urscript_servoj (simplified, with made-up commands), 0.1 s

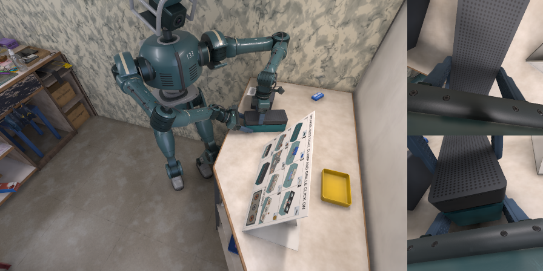R joints 82 -11 -120 97 -1 -43 -79, 331 268 18, 37 81 -46, 91 -41 0, 80. L joints 91 76 -96 126 88 -86 -64, 349 307 79, 0 0 -100, 91 -41 0, 79. Torso joints 331. Base. Camera 987 -226 830, -63 23 -74, 40 91 -6
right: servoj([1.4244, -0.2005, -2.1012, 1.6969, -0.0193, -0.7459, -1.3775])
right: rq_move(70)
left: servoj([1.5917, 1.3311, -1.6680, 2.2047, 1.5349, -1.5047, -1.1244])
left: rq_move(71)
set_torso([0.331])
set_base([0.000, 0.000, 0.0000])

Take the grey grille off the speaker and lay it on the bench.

right: servoj([1.4102, -0.2026, -2.1078, 1.6877, -0.0338, -0.7431, -1.3751])
right: rq_move(93)
left: servoj([1.6030, 1.3332, -1.6572, 2.2046, 1.5508, -1.5207, -1.1275])
left: rq_move(90)
set_base([0.000, 0.000, 0.0001])
